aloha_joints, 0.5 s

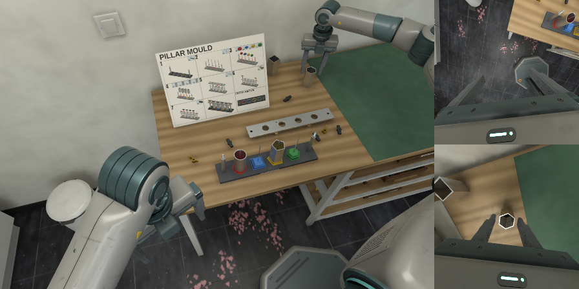R joints 88 51 -91 67 -90 87 -116, 701 -494 82, 0 -1 -100, -74 -67 1, 62. L joints 112 68 -76 126 -61 112 -115, 402 358 330, 0 0 -100, 0 -100 0, 128. Torso joints 705. Base. Camera 206 358 897, 46 -31 -83, -61 -79 -5
[1.956, 1.184, -1.319, 2.206, -1.065, 1.954, -2.000, 1.00, 1.539, 0.889, -1.591, 1.163, -1.577, 1.524, -2.028, 0.48, 0.705, 0.000, 0.000, 0.000]

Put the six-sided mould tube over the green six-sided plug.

[1.957, 1.184, -1.319, 2.206, -1.065, 1.954, -2.000, 1.00, 1.526, 0.888, -1.591, 1.159, -1.579, 1.511, -2.030, 0.17, 0.705, 0.000, 0.000, 0.000]
